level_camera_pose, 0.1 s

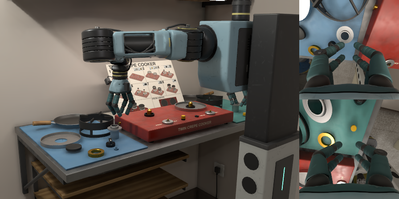R 447 377 1542, -1 100 -1, 73 0 -68, 30, tips 19 -23 131, 19 23 131, -19 23 131, -19 -23 131. L -113 340 1223, 0 100 0, 71 0 70, 20, tips 18 18 131, 19 -18 131, -19 -18 131, -19 17 131. Base. Camera 464, 0 23 97, 100 -1 0
R612594636499600499573500432030t500500500i500500500m500500500r500500500 L472585556500600500571500570020t500500500i500500500m500500500r500500500 B500500500

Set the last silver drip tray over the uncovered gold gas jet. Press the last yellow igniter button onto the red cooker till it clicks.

R618599638500600500573500432030 L454586550500600500570500571020m500501500
